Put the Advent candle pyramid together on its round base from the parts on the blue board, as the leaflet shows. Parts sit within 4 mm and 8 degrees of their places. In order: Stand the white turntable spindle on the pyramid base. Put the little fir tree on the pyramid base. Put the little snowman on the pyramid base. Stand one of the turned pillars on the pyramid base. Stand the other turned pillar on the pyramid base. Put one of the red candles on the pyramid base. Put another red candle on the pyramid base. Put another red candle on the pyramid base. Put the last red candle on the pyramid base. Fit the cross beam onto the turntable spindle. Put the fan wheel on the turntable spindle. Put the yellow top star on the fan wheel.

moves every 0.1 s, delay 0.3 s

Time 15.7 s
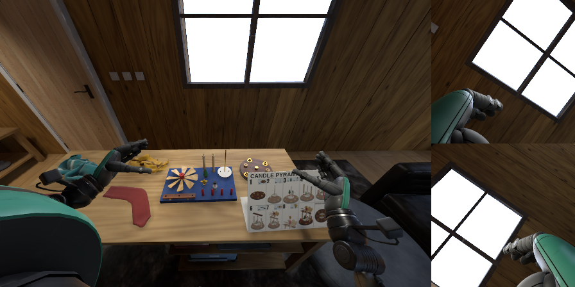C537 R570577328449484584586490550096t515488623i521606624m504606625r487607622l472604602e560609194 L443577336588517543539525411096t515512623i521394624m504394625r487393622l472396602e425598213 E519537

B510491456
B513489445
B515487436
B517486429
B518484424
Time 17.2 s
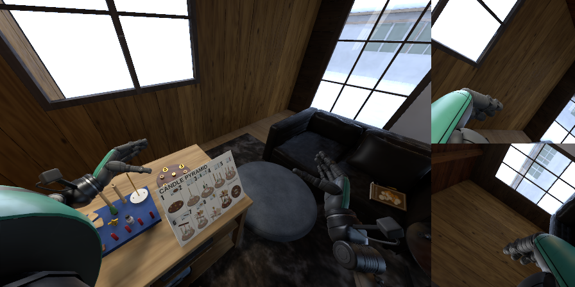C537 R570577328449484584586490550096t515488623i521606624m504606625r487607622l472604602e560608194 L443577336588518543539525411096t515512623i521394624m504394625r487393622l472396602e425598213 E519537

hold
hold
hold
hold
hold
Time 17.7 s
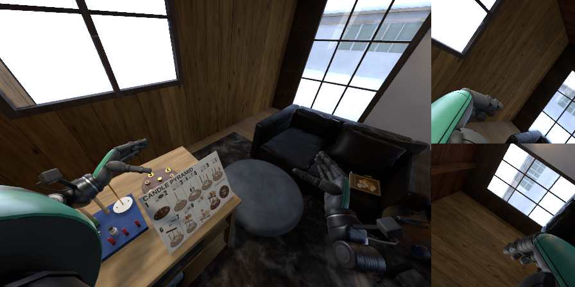C537 R570577328449484584586490550096t515488623i521606624m504606625r487607622l472604602e560608194 L443577335588518543539525411096t515512623i521394624m504394625r487393622l472396602e425598213 E519537

E502500
E518503
E547509
E583516
E613522
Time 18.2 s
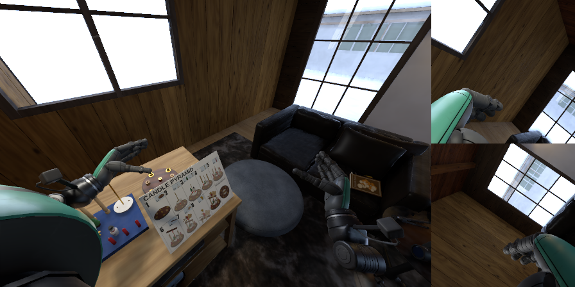C537 R571577327449484585586490550096t515488623i521606624m504606625r487607622l472604602e560609194 L443577336589518543538525411096t515512623i521394624m504394625r487393622l472396602e425598213 E519537

E629524
E628524
E610521
E576515
hold
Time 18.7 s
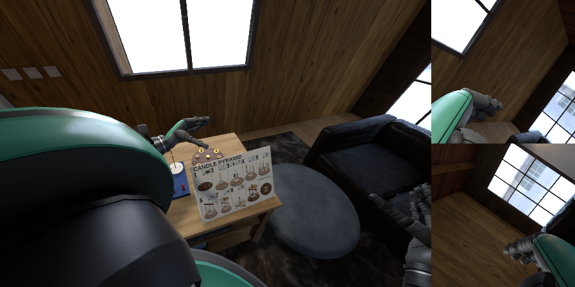C543 R612574277501484599599490498096t515488623i521606624m504606625r487607622l472604602e534606169 L507574351598517491487525404096t515512623i521394624m504394625r487393622l472396602e428595255 E551543

hold
hold
hold
hold
hold
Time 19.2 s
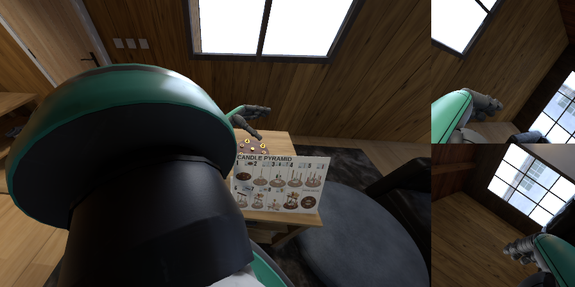C546 R620573247526484595595490472096t515488623i521606624m504606625r487607622l472604602e517605163 L539573345592517466462525411096t515512623i521394624m504394625r487393622l472396602e437594274 E566546

hold
E491499
E466497
E432495
E398493
E378492
E374491
E389492
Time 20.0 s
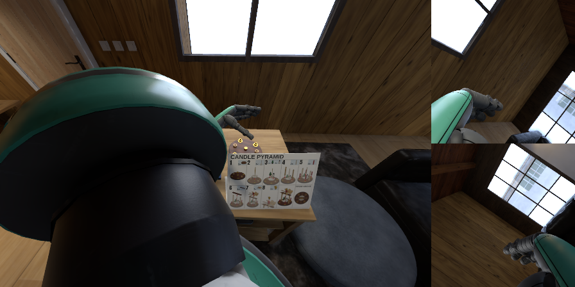C545 R616574265511484598599490487096t515488623i521606624m504606625r487607622l472604602e527606166 L520574349596517480476525406096t515512623i521394624m504394625r487393622l472396602e431595263 E557545

E420494
hold
hold
hold
hold
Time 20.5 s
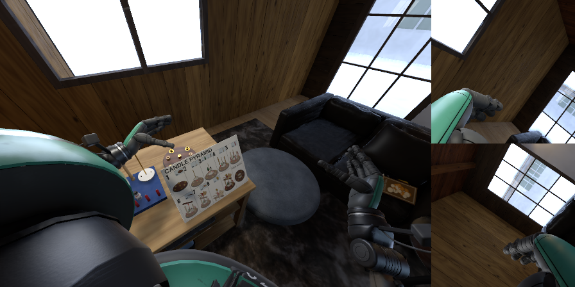C543 R582574320459484590591490539096t515488623i521606624m504606625r487607622l472604602e556606189 L456574343593517533528525407096t515512623i521394624m504394625r487393622l472396602e423595223 E526543

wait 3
Lm500501500
Li498500500m500515500r500508501l500501501
Li496500500m500547485r500538496l502520507
Li495500500m501555465r502563471l505552498
Lm502542453r502554450l507563471
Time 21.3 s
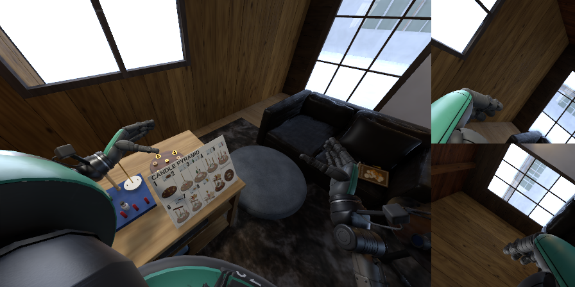C543 R575574325453484587588490546096t515488623i521606624m504606625r487607622l472604602e559606192 L448574339590517539534525409096t515512623i521394624m504394625r487393622l472396602e424595217 E522543

Li498500500m502518464r502527451l505542452
Lr501505472
Ll500500485
Ll501500498
L500502500m500500499r500500499l501500498
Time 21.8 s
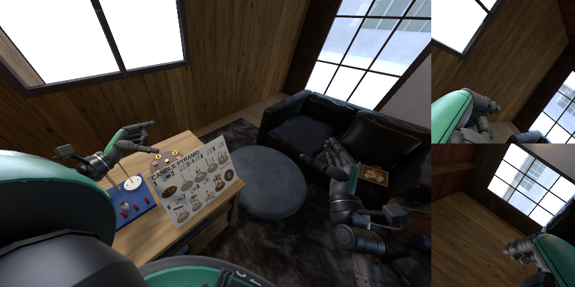C543 R575574325453484587588490546096t515488623i521606624m504606625r487607622l472604602e559606192 L448574339590517539534525409072t515512623i516396624m506455580r489460576l479462579e424595217 E522543

L500506501497501501500l500499497
L500513501493502502500l500499497e489497503
L499521502488504504500e484495506
L497530503483504505500e478493509
L493538505477503507500e471489511
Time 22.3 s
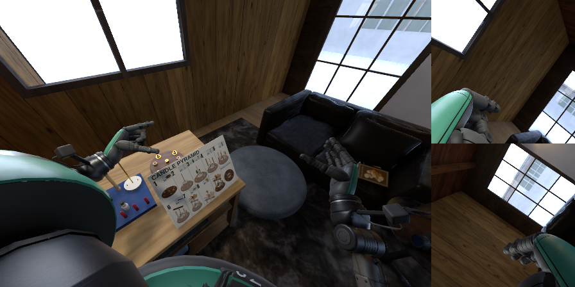C543 R575574325453484587588490546096t515488623i521606624m504606625r487607622l472604602e559606192 L448575339590518538534523409072t515512623i516395624m506456574r490460566l479461561e423595218 E522543

L487545505473500510500e467487514
L478547505470497512500e464484517
L468549506468492514500
L457547508468485517500
L447541509470479520500e464475525
